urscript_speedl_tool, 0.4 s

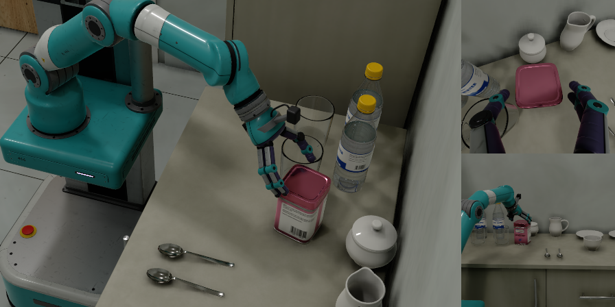R 150 860 828, 57 71 -41, -58 0 -82, 87, tips 0 -50 123, 10 51 124, -10 51 124. Camera 990, 3 70 71, 100 -4 0

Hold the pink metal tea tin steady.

speedl(in_tool([-0.037, -0.003, 0.070, -0.01, 0.00, 0.01]), a=5)
rq_move(57)
set_thumb([0.000, -0.004, -0.002])
set_index([0.000, -0.005, -0.002])
set_middle([0.000, -0.005, -0.002])
